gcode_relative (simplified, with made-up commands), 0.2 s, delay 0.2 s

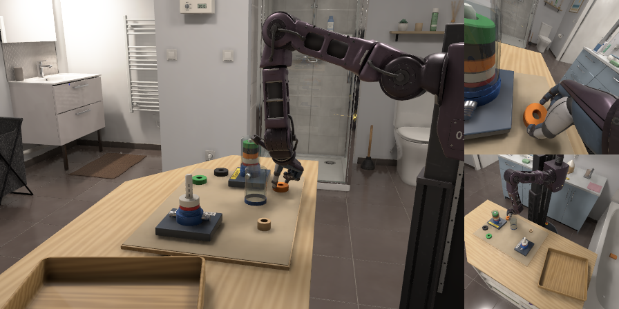R -8 -487 855, -7 -29 -95, -97 23 0, 27, tips 12 12 105, 13 67 105, 5 36 62, -8 34 55, -18 33 50. Base. Camera 1010 12 1282, -80 -53 -29, -55 83 0

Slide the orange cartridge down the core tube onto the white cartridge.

G91 G1 X0.0 Y-0.3 Z-0.6 A0.0 B0.0 C0.0 S10.9
M100 (thumb) 1.1 13.6 -1.4
M100 (index) 0.9 -8.3 -1.4
M100 (middle) 0.0 -0.5 -2.0
M100 (ring) 0.0 -0.2 -1.1
M100 (little) -0.2 0.1 -2.0
